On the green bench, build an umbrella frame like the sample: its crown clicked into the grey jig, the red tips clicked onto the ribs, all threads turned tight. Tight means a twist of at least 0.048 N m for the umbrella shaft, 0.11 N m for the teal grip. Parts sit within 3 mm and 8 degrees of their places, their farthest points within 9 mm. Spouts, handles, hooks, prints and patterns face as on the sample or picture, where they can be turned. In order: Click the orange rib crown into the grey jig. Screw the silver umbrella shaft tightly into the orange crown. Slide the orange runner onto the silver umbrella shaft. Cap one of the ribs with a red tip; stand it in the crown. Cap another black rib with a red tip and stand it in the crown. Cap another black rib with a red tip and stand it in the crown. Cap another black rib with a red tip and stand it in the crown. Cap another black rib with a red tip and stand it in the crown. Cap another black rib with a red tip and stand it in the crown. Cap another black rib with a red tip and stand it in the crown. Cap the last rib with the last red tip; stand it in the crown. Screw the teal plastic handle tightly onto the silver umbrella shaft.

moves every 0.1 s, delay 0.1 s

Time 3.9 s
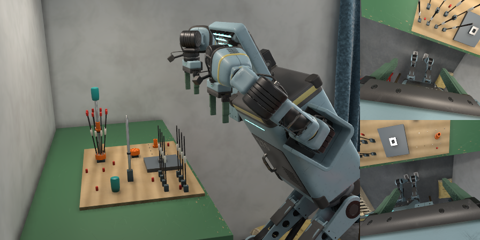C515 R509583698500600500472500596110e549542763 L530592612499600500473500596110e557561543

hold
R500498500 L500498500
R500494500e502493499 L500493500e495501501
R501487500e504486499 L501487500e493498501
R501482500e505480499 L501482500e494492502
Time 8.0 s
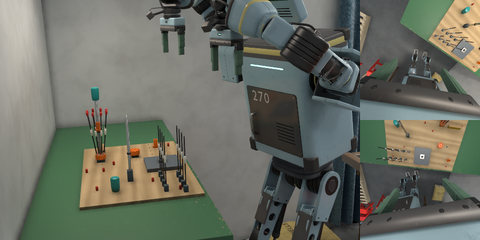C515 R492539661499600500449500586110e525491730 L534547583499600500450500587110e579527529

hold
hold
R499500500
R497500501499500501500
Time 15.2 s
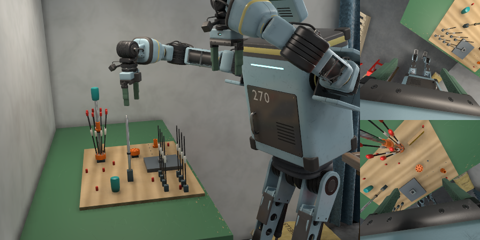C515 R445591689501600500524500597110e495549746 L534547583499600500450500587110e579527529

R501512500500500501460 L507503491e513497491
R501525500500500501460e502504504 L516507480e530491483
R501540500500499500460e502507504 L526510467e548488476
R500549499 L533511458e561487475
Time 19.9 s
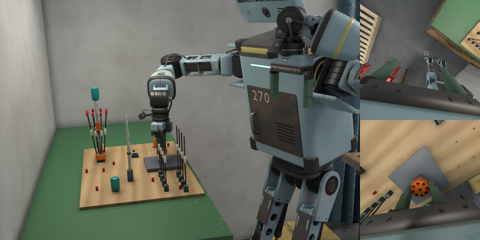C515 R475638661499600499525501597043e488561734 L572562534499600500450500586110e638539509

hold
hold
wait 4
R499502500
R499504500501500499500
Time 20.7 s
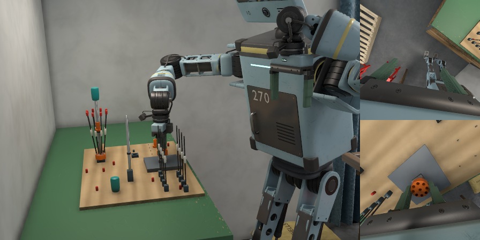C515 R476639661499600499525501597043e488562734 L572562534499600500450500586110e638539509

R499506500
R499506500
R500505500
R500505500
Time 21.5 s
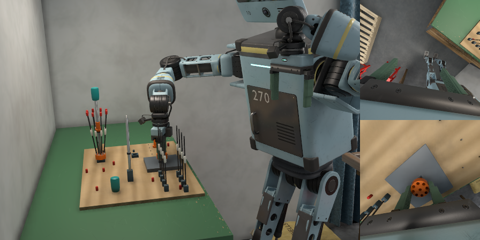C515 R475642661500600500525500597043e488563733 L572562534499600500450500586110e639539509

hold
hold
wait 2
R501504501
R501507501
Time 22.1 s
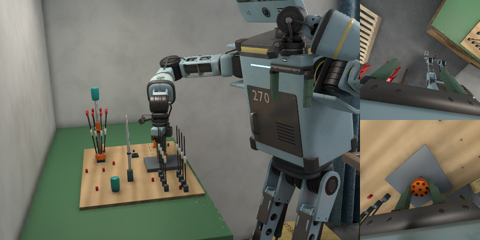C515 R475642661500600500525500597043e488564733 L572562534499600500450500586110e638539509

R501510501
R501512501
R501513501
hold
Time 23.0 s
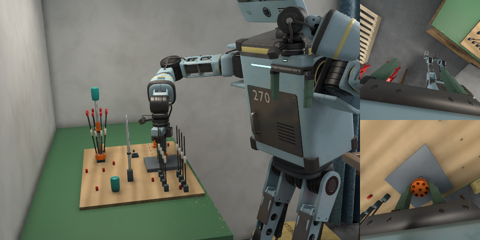C515 R475643661500600500525501597043e488564733 L572562534499600500450500586110e638539509

R500498501
hold
hold
hold
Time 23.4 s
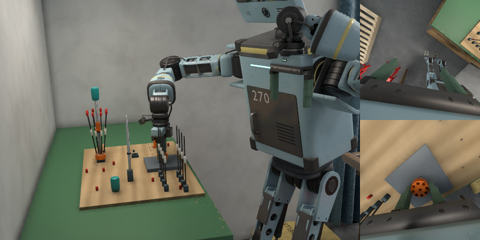C515 R475643661500600499525501597043e488564733 L572562534499600500450500586110e638539509

hold
R500500500500500500500
hold
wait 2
R500500501500500500513
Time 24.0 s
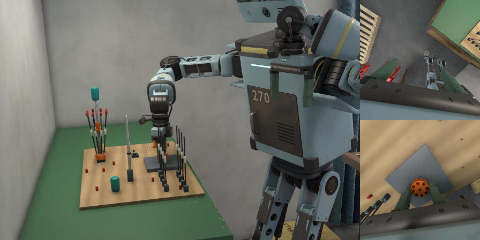C515 R475643661500600499525501597043e488564733 L572562534499600500450500586110e639539509

hold
hold
hold
R500500499
R500493499
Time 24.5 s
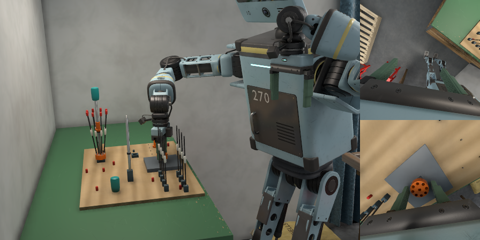C515 R475643661500600499525501597056e488564733 L572562534499600500450500586110e639539509

R500483500500499500500
R496477495500496500500
R490475488500492500500
R484469479500485500500
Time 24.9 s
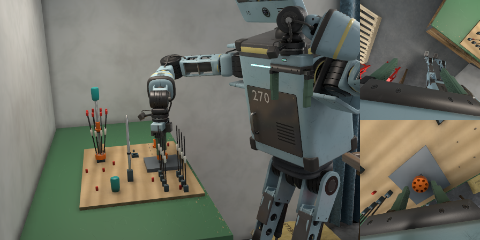C515 R475636660500600499522501597056e488562733 L572562534499600500450500586110e638539509

R480463471500479500500
R477458466500475500500
R476458465500473501500
R475458465500473501500
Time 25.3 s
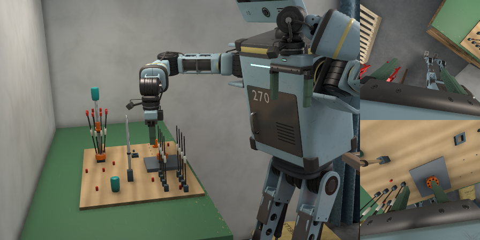C515 R466621649500600499494501600056e484556723 L572562534499600500450500586110e638539509

R475459465500474501500e494480461
R475459464500477501500
R476460465500481501500
R480467470500485500500
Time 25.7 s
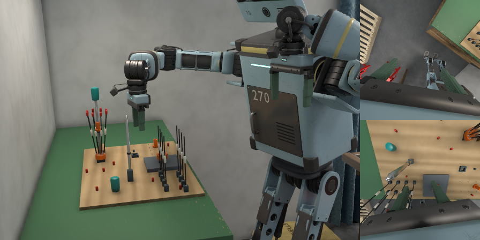C515 R454600631499600498454501589056e481547702 L572562534499600500450500586110e639539509

R483475477500489500500
R489491486500494501500
R495505494500497501500
R499508499
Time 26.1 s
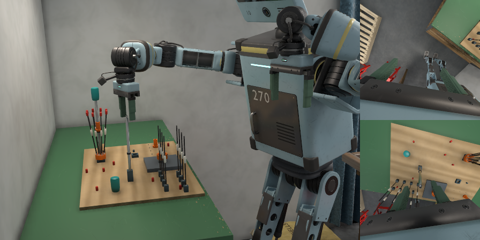C515 R448592623499600498442501581056e482545693 L572562534499600500450500586110e639539509

R500504501
hold
hold
hold
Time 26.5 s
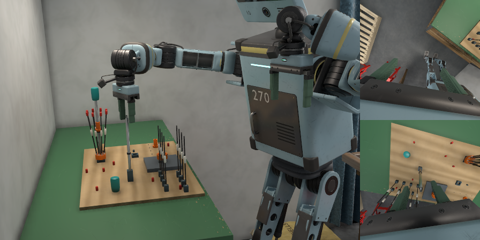C515 R448594623499600498441501581056e482545693 L572562534499600500450500586110e639539509

hold
hold
R499500499
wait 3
R499505500500501500476
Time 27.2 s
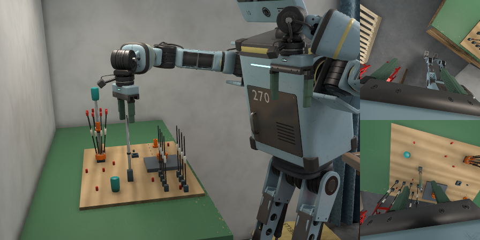C515 R448594622499600498441501581056e482545693 L572562534499600500450500586110e639539509

R498510501
R498514501
R499515500
R500512500500500499500
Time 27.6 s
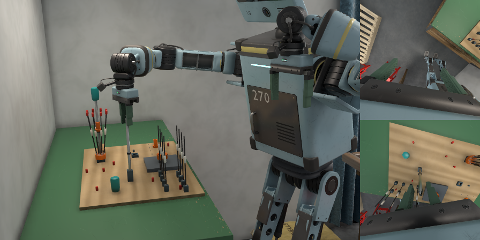C515 R447598623499600498442501581032e481548693 L572562534499600500450500586110e639539509

R500508500
hold
R500502500
hold
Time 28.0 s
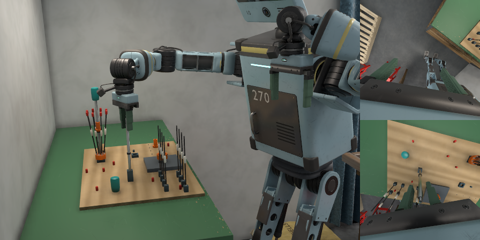C515 R447601623500600498442501581032e481549693 L572562534499600500450500586110e639539509

R500500500
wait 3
R500499500
hold
hold
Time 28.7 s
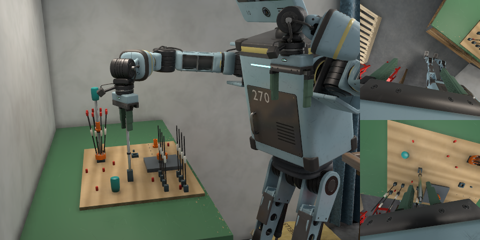C515 R447601623500600498442501581032e481549693 L572562534499600500450500586110e639539509

hold
R500500500500500500468
hold
hold
hold
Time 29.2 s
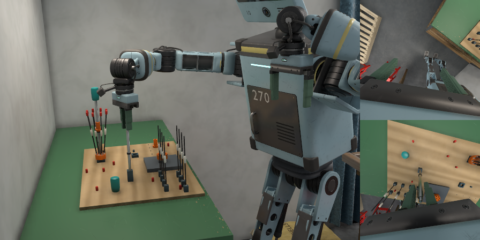C515 R447601623500600498442501581009e481549693 L572562534499600500450500586110e639539509

hold
hold
R500495500
R500484500
R500474500
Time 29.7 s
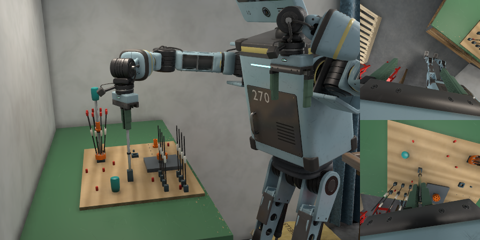C515 R447600623500600498442501581009e481548693 L571562534499600500450500586110e639539509

R501470500
R503474504500499500500
R508482510500497500500
R515490520500493500500
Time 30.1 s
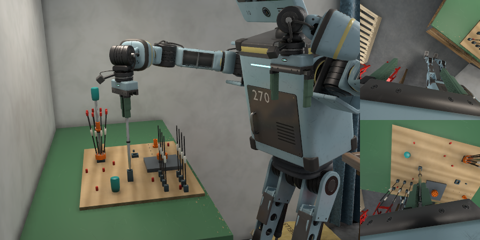C515 R448589623500600498441502581009e482543693 L572562534499600500450500586110e639539509

R522493531500488500500e501495539
R528494540500484500500
R533495544501481499500
R534496546501480499500
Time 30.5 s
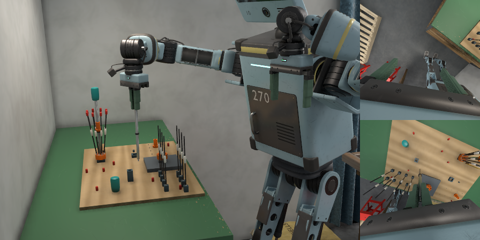C515 R459585638499600498426501568009e483542714 L572562534499600500450500586110e639539509

R534497546501480499500
R530499540501484499500
R524501533501488499500
R516504522500492499500
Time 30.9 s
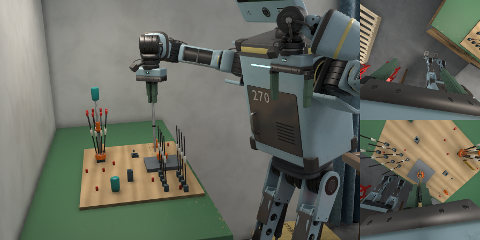C515 R471584654500600498412500548009e487544729 L572562534499600500450500586110e639539509

R508509511500496499500e505503512
R503509503e502500505
hold
R500501500
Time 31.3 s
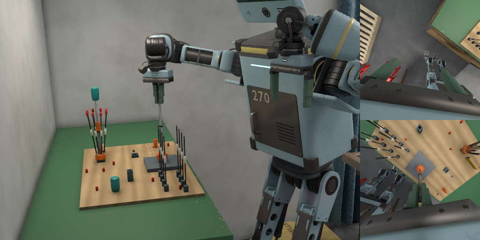C515 R476587660501600499409501541009e490545735 L572562534499600500450500586110e638539509

hold
hold
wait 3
R500502500
R499504500500500501500
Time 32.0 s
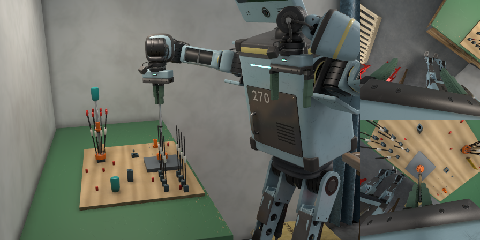C515 R476587660501600499409501541009e490545735 L572562534499600500450500586110e638539509

R499506500
R499506500
R500506500
R500500500
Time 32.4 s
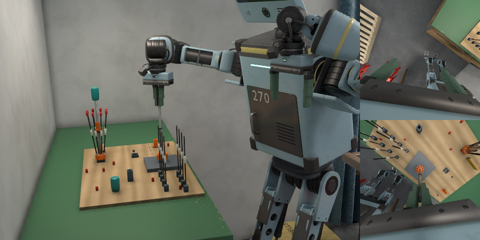C515 R475589660500600499409500542009e490546735 L572562534499600500450500586110e638539509

hold
hold
hold
hold
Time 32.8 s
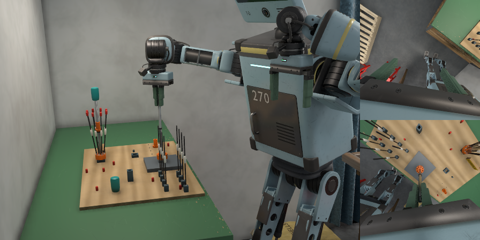C515 R475589660500600499409500541009e490546735 L571562534499600500450500586110e638539509

hold
R500497500
R501494499
R501494499
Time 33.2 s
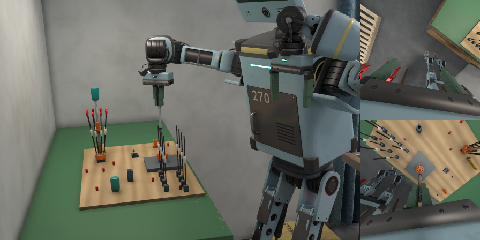C515 R475588660500600499409500541009e490546735 L572562534499600500450500586110e638539509

R500498500
hold
hold
hold
hold
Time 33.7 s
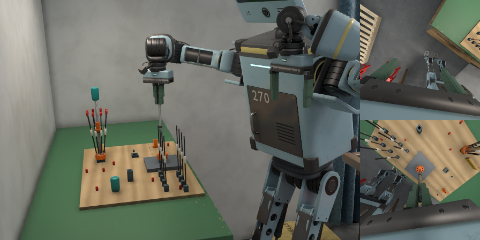C515 R475587660500600499409500541009e490546735 L572562534499600500450500586110e638539509

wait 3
R500502500500500499500
R500504500
R499505500
R499505500
R500506500
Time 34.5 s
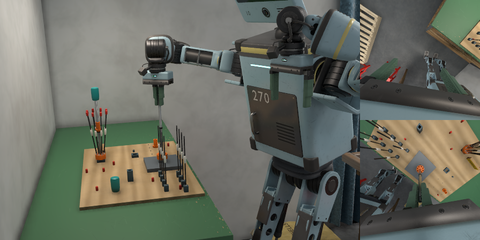C515 R475589660501600499409501541009e490546735 L572562534499600500450500586110e638539509

R501506500
R500504500
R500500500
hold
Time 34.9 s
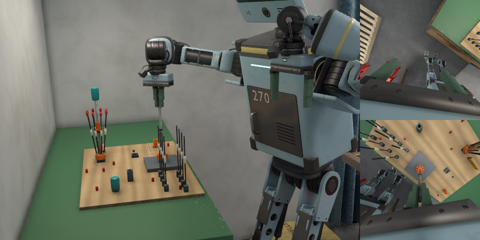C515 R475590660500600499409501542009e490547735 L572562534499600500450500586110e638539509

hold
R500500500
hold
hold
R500501500500524499500
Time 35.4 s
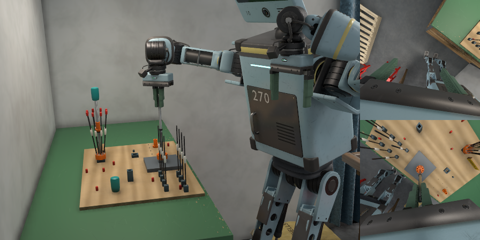C515 R475590660500600499409501542009e490547735 L572562534499600500450500586110e638539509

R500501500500549499500
R500501501500558500500
R500501501499558500500e502496502
R500501501499558500500
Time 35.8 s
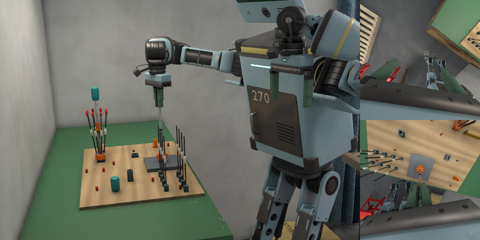C515 R475590660500600499446501584009e490547736 L572562534499600500450500586110e638539509

R500501500500559500500
R500501500500559500500
R501501501499559500500e502496502
R501501501499559500500
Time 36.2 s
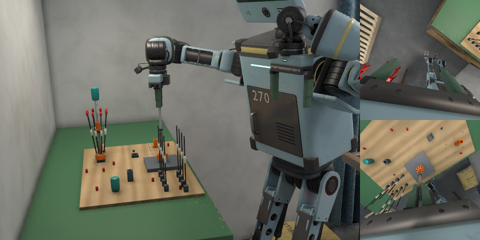C515 R475590661500600499540501592009e490545736 L572562534499600500450500586110e638539509

R501501500499559500500
R501501500500559500500
R500501500500558500500e501496501
R500501500500559500500
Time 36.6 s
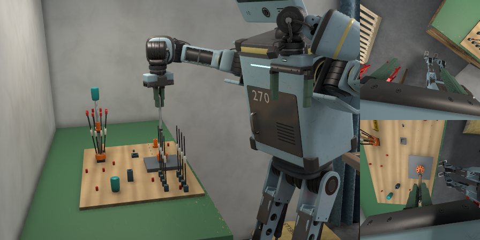C515 R476590661500600499596501527009e491544736 L572562534499600500450500586110e638539509

R501501499500559500500
R501501499500559500500e500496499
R500501499500559500500
R500501499500558500500
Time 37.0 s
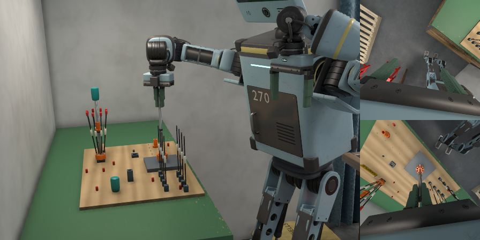C515 R476591661500600499582499443009e491542736 L572562534499600500450500586110e638539509

R500501499500559500500
R500501499500559500500e501495499
R500502499500559500500
R499502499500558500500
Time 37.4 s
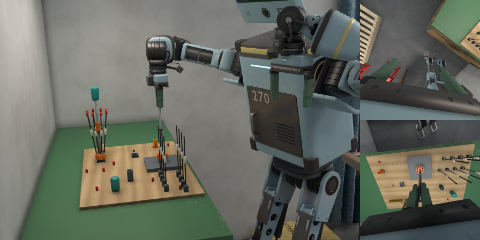C515 R476591660500600499509499400009e491541736 L572562534499600500450500586110e639539509

R499502499500558500500e500496498
R499502500500559500500
R499502500500559500500
R499502500500559500500
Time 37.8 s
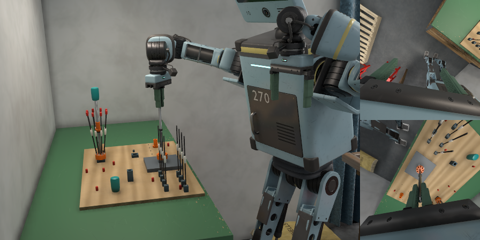C515 R476591660500600499429499429009e491540736 L572562534499600500450500586110e638539509

R499502500500555499500e501495499
R499502500500534499500
R500502500500512500500
hold
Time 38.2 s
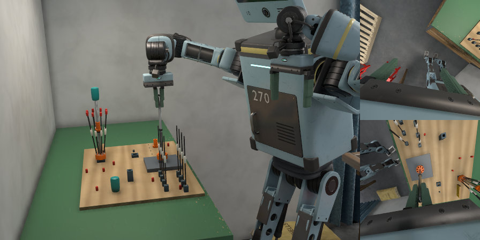C515 R476591660500600499401500485009e491538736 L572562534499600500450500586110e638539509

R500502501500500499500
hold
R500502500
R500500500500500500500
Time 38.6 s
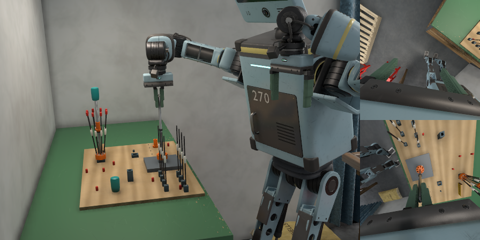C515 R476591660500600499401500486009e491538736 L572562534499600500450500586110e638539509

hold
hold
hold
R500500500500500500511
hold
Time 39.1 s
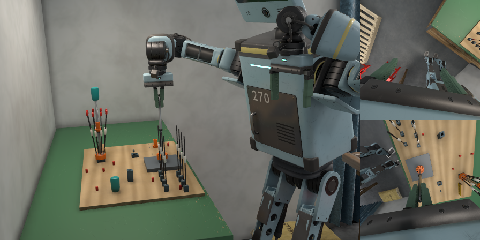C515 R476591660500600499401500486009e491538736 L572562534499600500450500586110e638539509

hold
hold
R500500500500498500500
R500501500500481500500
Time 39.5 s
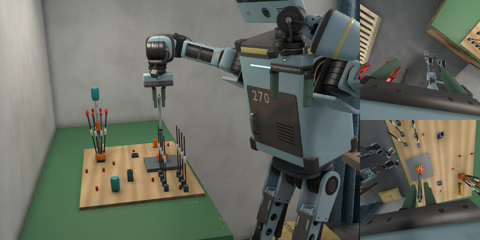C515 R476591660500600499401500486020e491538736 L572562534499600500450500586110e638539509

R500502500501460500500
R500502500501448500500
R500500500500445500500e500501501
R501500501500445499500
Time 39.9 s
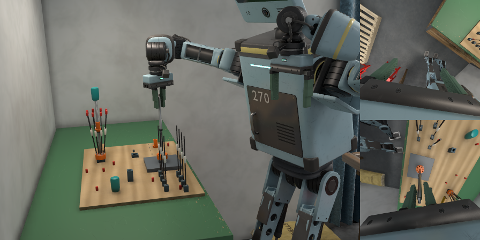C515 R476591660500600500426500432020e491540735 L572562534499600500450500586110e638539509

R501500501500445500500
R500500500500445500500
R500500500500445500500e500502501
R500500500500445500500
